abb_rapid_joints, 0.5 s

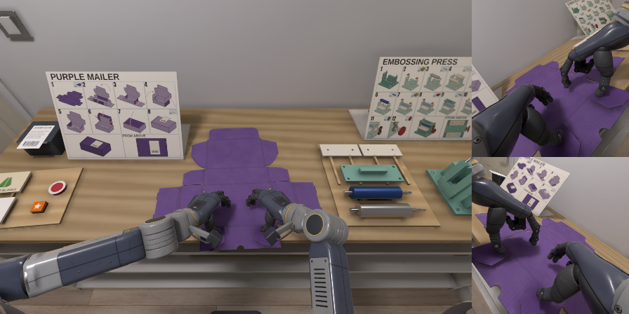R joints 51 -16 -48 110 25 -64 -31, 412 -61 32, 8 31 -95, 91 38 20, 64, tips 16 8 125, 23 87 126, 6 87 125, -10 40 66, -21 39 60. L joints 63 51 -125 111 1 -41 74, 406 43 32, 10 -31 -95, -94 29 -20, 63, tips 17 -9 125, 23 -87 126, 6 -88 126, -10 -40 66, -21 -39 60. Torso joints 600. Base. Head 0 50. Camera 106 1 658, 64 0 -76, 0 -100 0
T_ROB_R: MoveAbsJ [51.1,-15.7,-47.8,109.9,25.2,-63.7,-31.1], vmax, fine, tool0;
T_ROB_R: g_MoveTo 64.1;
T_ROB_R: Set_thumb [16.4,8.1,124.8];
T_ROB_R: Set_index [23.5,87.2,125.6];
T_ROB_R: Set_middle [5.9,87.4,125.3];
T_ROB_R: Set_ring [-9.9,40.2,66.4];
T_ROB_R: Set_little [-21.4,39.2,59.8];
T_ROB_L: MoveAbsJ [62.7,51.0,-124.6,111.4,1.2,-41.4,73.9], vmax, fine, tool0;
T_ROB_L: g_MoveTo 63.5;
T_ROB_L: Set_thumb [16.9,-8.9,124.8];
T_ROB_L: Set_index [23.5,-87.1,125.6];
T_ROB_L: Set_middle [5.9,-87.6,125.7];
T_ROB_L: Set_ring [-9.9,-40.1,66.2];
T_ROB_L: Set_little [-21.0,-39.4,59.7];
Set_torso [600.3];
Set_base [0.0,0.0,0.0];
Set_head [0.0,49.9];

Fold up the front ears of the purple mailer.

T_ROB_R: MoveAbsJ [51.8,-6.2,-49.1,119.9,27.8,-76.5,-22.7], vmax, fine, tool0;
T_ROB_R: g_MoveTo 67.9;
T_ROB_R: Set_thumb [13.8,5.3,124.0];
T_ROB_R: Set_index [23.4,87.5,125.6];
T_ROB_R: Set_middle [5.9,87.5,125.3];
T_ROB_R: Set_little [-21.5,38.5,59.3];
T_ROB_L: MoveAbsJ [63.6,64.5,-119.3,122.4,12.5,-44.7,72.2], vmax, fine, tool0;
T_ROB_L: g_MoveTo 68.6;
T_ROB_L: Set_thumb [12.8,-5.3,124.2];
T_ROB_L: Set_index [23.4,-87.5,125.6];
T_ROB_L: Set_middle [5.8,-87.8,125.8];
T_ROB_L: Set_ring [-9.9,-40.1,66.3];
T_ROB_L: Set_little [-21.2,-39.4,59.0];
Set_base [0.0,0.2,0.0];
